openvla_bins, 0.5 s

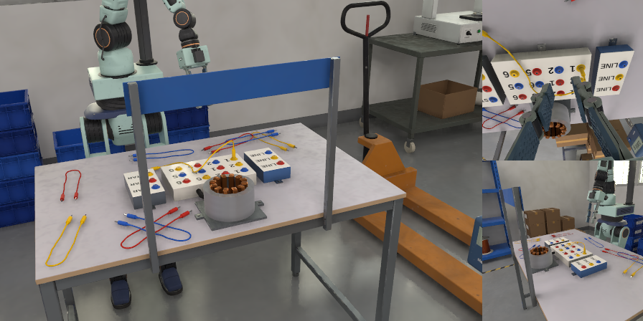R -130 -206 1700, 22 97 11, 84 -24 49, 30. Base. Camera 1546, -3 -91 -41

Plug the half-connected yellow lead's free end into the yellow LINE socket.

103 132 118 166 89 141 56 128 128 128
